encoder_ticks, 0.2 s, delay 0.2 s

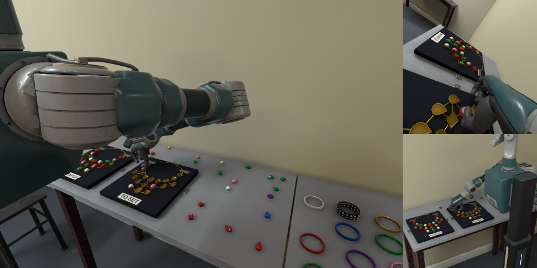R joints 80 19 -113 100 59 -27 23, 440 146 34, 1 6 -100, 26 96 6, 15, tips 17 26 107, 17 68 107, 7 43 74, -10 41 63, -21 39 59. Torso joints 721. Base. Camera -107 -435 491, 82 43 -39, 45 -89 -3
2958,2263,762,3183,2722,1738,2308,15,17,26,107,17,68,107,7,43,74,-10,41,63,-21,39,59,721,0,0,2048

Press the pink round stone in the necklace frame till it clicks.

2938,2260,759,3163,2715,1757,2299,15,17,26,107,17,68,107,7,44,73,-10,41,65,-22,39,59,721,0,0,2048
